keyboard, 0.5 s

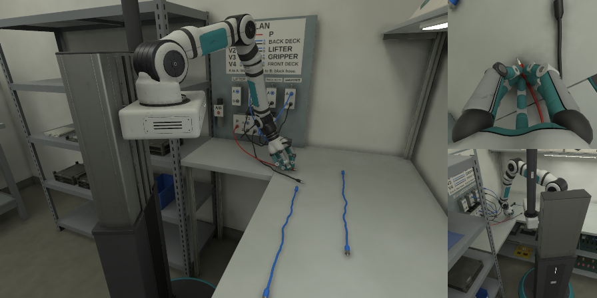R 296 511 1042, 47 85 -23, -76 53 37, 13, tips 0 -14 147, 14 -5 147, 10 11 146, -10 10 146, -15 -5 147. Base. Camera 530, -1 37 93, 100 2 0

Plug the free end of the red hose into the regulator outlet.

> a1 x13 thumb 0 8 -2 index -9 4 -3 middle -5 -8 -4 ring 5 -8 -3 little 8 3 -3
